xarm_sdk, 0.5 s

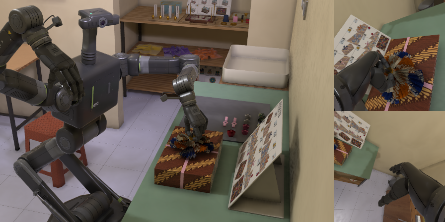R 353 -484 481, 0 0 -100, 100 0 0, 96, tips 15 -12 123, 21 106 124, 4 106 125, -13 107 122, -28 104 102. L 546 1 120, 0 0 -100, -86 50 0, 8, tips 18 -30 107, 18 -62 108, 7 -44 67, -10 -41 60, -21 -40 54. Base. Camera 1149 -1321 977, -43 78 -45, 87 49 1
right.set_servo_cartesian([353.3, -484.4, 481.5, -179.9, 0.1, 90.0])
right.set_gripper_position(850)
right.move_thumb(14.9, -12.0, 123.1)
right.move_index(21.1, 105.6, 124.2)
right.move_middle(3.9, 106.3, 125.3)
right.move_ring(-12.5, 106.7, 121.6)
right.move_little(-28.2, 104.4, 102.2)
left.set_servo_cartesian([546.4, 1.3, 120.1, 179.9, 0.2, -120.2])
left.set_gripper_position(71)
left.move_thumb(18.3, -29.8, 107.0)
left.move_index(17.8, -61.8, 108.1)
left.move_middle(6.6, -44.0, 67.4)
left.move_ring(-10.0, -41.4, 60.0)
left.move_little(-21.4, -40.5, 54.4)
base.move(0.0, 0.0, 0.0)

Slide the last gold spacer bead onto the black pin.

right.set_servo_cartesian([353.0, -484.5, 481.6, -180.0, 0.2, 90.0])
left.set_servo_cartesian([546.2, 1.7, 117.5, 180.0, 0.2, -120.2])
left.set_gripper_position(91)
left.move_thumb(18.2, -28.0, 106.7)
left.move_index(17.8, -64.0, 108.0)
left.move_middle(6.6, -43.8, 68.8)
left.move_ring(-10.0, -41.3, 60.6)
left.move_little(-21.4, -40.7, 54.5)
base.move(-0.1, 0.1, 0.0)
